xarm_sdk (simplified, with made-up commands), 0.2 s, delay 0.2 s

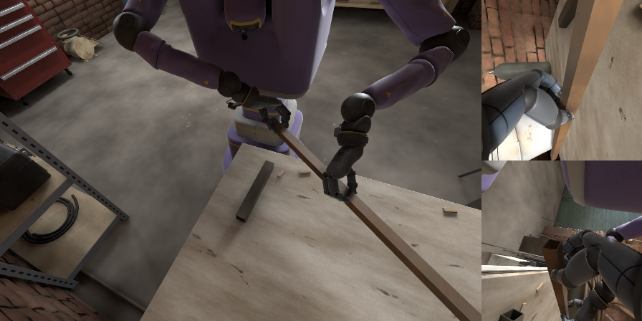R 321 167 82, 41 60 -69, -82 57 0, 17, tips 18 25 105, 26 58 107, 7 58 107. L 485 394 85, 39 58 -72, -83 56 1, 18, tips 17 -22 106, 26 -55 106, 7 -55 106. Camera 810 309 587, -52 -32 -80, -41 91 -9
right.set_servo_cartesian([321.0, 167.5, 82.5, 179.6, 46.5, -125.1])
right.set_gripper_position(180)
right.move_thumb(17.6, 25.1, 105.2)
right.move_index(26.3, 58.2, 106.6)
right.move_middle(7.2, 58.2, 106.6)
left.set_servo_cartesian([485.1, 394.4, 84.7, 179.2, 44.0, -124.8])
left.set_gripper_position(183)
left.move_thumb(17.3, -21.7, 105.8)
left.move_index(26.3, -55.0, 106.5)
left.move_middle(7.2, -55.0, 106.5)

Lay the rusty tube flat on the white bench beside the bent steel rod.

right.set_servo_cartesian([325.4, 251.5, 63.6, 179.5, 46.9, -129.0])
right.set_gripper_position(30)
right.move_thumb(20.3, 55.2, 91.4)
right.move_index(26.3, 37.0, 96.6)
right.move_middle(7.2, 45.2, 102.4)
left.set_servo_cartesian([499.2, 464.5, 70.6, 178.9, 44.3, -128.8])
left.set_gripper_position(28)
left.move_thumb(20.1, -54.5, 91.7)
left.move_index(26.3, -34.1, 95.5)
left.move_middle(7.2, -42.5, 101.4)
